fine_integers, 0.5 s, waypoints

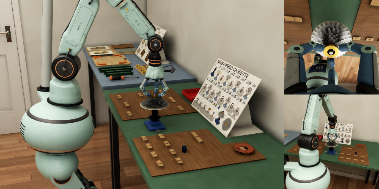R 354 -148 156, 0 1 -100, -58 -82 -1, 42, tips 0 -29 133, 25 14 133, -26 14 133. Base. Camera -362 -1550 718, 40 86 -33, 91 -42 -1
35379,-14753,15631,-29837,9502,86,4214,0,-2897,13289,2536,1429,13290,-2555,1400,13281,0,0,0

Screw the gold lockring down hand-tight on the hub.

35337,-14718,15701,-30366,-7493,65,4178,0,-2883,13198,2527,1419,13298,-2563,1409,13273,-82,-1,-2
